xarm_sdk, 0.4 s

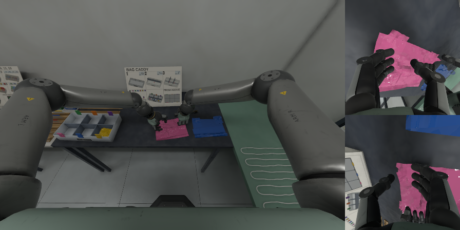R 661 -57 789, 41 10 -91, -88 -22 -42, 38, tips 0 -27 145, 23 27 147, 0 28 147, -23 29 147. L 609 72 788, 24 -35 -91, 50 -75 42, 36, tips 0 27 145, 23 -26 146, 0 -26 147, -23 -26 147. Base. Head 0 49. Camera 133 0 1431, 66 0 -75, 0 -100 0
right.set_servo_cartesian([660.9, -57.0, 789.0, -155.4, -0.1, -76.3])
right.set_gripper_position(256)
right.move_thumb(0.0, -27.2, 144.6)
right.move_index(23.0, 27.5, 147.3)
right.move_middle(0.0, 28.5, 147.3)
right.move_ring(-23.0, 28.5, 147.2)
left.set_servo_cartesian([609.4, 71.7, 787.8, 155.0, -0.2, 33.8])
left.set_gripper_position(243)
left.move_thumb(0.0, 27.3, 145.1)
left.move_index(23.0, -26.5, 146.5)
left.move_middle(0.0, -26.5, 146.9)
left.move_ring(-23.0, -26.1, 147.0)
base.move(0.0, 0.0, 0.0)
head.move(0.0, 48.8)

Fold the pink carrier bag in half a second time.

right.set_servo_cartesian([667.6, -40.7, 787.5, -155.2, -0.3, -63.3])
right.set_gripper_position(250)
right.move_thumb(0.0, -27.8, 144.5)
right.move_index(23.0, 25.9, 146.3)
right.move_middle(0.0, 26.9, 147.1)
right.move_ring(-23.0, 26.8, 147.1)
left.set_servo_cartesian([589.8, 72.8, 785.9, 155.0, -0.1, 46.9])
left.set_gripper_position(251)
left.move_thumb(0.0, 27.4, 145.1)
left.move_index(23.0, -26.2, 146.3)
left.move_middle(0.0, -27.6, 147.5)
left.move_ring(-23.0, -27.1, 147.4)
